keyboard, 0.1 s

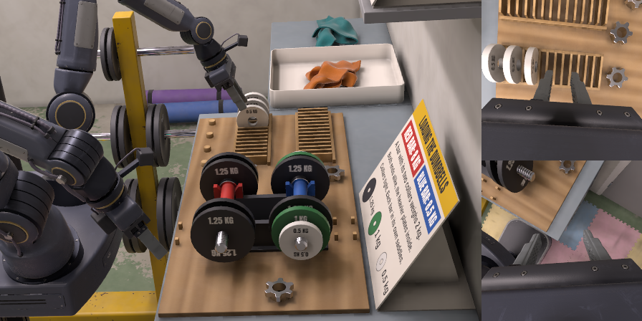R -217 781 1128, 37 90 23, 52 0 -85, 69. L -61 873 1861, 44 90 -2, -5 0 -100, 29. Base. Camera 1853, -4 49 87, 100 7 0

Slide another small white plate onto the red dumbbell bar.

L> d1 f4 w16
